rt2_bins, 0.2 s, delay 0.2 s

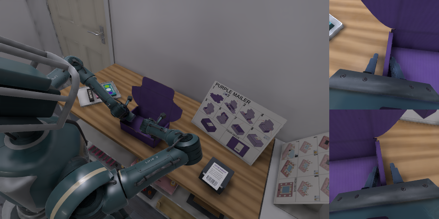R 547 -100 35, 64 -8 -76, 15 -96 23, 33. L 513 146 35, 60 25 -76, 12 -97 -22, 35. Base. Camera 3 -446 821, 61 41 -68, 64 -76 10

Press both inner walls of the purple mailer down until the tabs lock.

0 128 128 128 128 128 128 181 128 128 128 128 128 128 178 128 128 128
